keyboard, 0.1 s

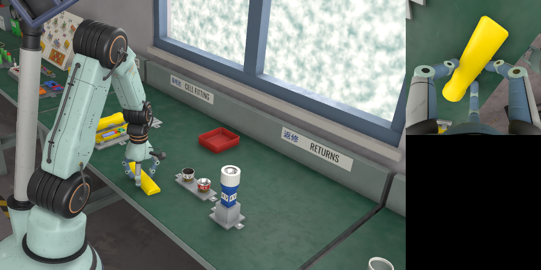R -182 849 1214, 0 100 0, -85 0 -53, 51, tips 0 -38 146, 25 18 145, -26 18 145. Base. Camera 866, 2 49 87, 100 -4 0

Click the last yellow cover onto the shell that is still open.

> r6 x15
